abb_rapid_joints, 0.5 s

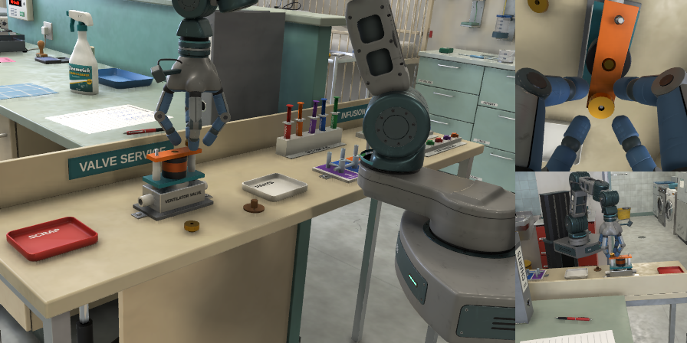R joints 41 -27 14 96 0 70 64, 554 -204 136, 0 0 -100, 19 -98 0, 41, tips 0 -30 157, 30 0 157, 0 30 158, -30 0 157. Torso joints 588. Base. Camera 437 852 439, -1 -94 -33, -100 -1 6
MoveAbsJ [41.4,-27.2,14.5,96.0,0.3,69.6,64.5], vmax, fine, tool0;
g_MoveTo 41.5;
Set_thumb [0.0,-30.2,157.4];
Set_index [30.2,0.0,156.9];
Set_middle [0.0,30.3,157.7];
Set_ring [-29.9,0.0,157.3];
Set_torso [588.1];
Set_base [0.0,0.0,0.0];

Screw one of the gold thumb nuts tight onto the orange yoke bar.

MoveAbsJ [50.2,-39.0,17.5,92.1,0.2,70.4,-1.2], vmax, fine, tool0;
g_MoveTo 41.3;
Set_thumb [0.0,-29.6,156.7];
Set_index [30.2,0.0,157.9];
Set_middle [0.0,30.1,157.8];
Set_ring [-30.0,0.0,157.0];
Set_torso [589.1];
